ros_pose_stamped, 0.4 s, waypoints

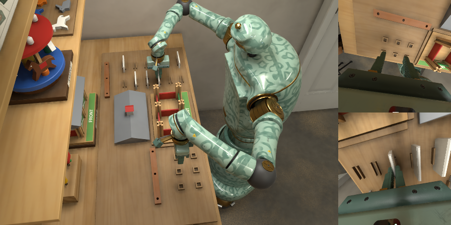R 475 -225 63, 1 1 -100, 100 -1 1, 7. L 442 338 204, 1 0 -100, -1 -100 0, 46. Base. Camera 540 874 1193, -7 -60 -80, -99 11 0
right_pose: {position: {x: 0.4745, y: -0.2252, z: 0.0630}, orientation: {x: 0.712, y: 0.702, z: 0.004, w: 0.000}}
right_gripper: {position: 0.0067}
left_pose: {position: {x: 0.4419, y: 0.3380, z: 0.2045}, orientation: {x: -1.000, y: 0.003, z: -0.003, w: 0.002}}
left_gripper: {position: 0.0464}
base: {forward: 0.0000, left: 0.0000, turn_left: 0.000}

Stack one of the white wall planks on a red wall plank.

right_pose: {position: {x: 0.4726, y: -0.2108, z: 0.1793}, orientation: {x: 0.828, y: 0.561, z: 0.005, w: -0.001}}
right_gripper: {position: 0.0000}
left_pose: {position: {x: 0.4416, y: 0.3383, z: 0.2047}, orientation: {x: -1.000, y: 0.003, z: -0.003, w: 0.002}}
